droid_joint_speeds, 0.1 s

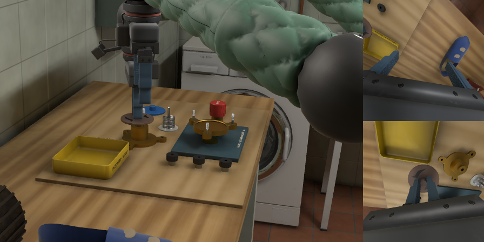R joints -49 135 47 106 114 -73 -134, 754 -286 125, -1 0 -100, 2 -100 0, 17. L joints 107 21 -87 92 -74 98 -108, 764 -57 248, 0 0 -100, 0 100 0, 110. Torso joints 563. Camera 853 987 553, -15 -93 -33, -99 14 4

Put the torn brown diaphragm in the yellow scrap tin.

[-0.35, 0.40, 0.10, -0.62, 0.11, 0.06, -0.20, 0.89, 0.00, 0.00, 0.00, 0.00, 0.00, 0.00, 0.00, 0.00, 0.000]
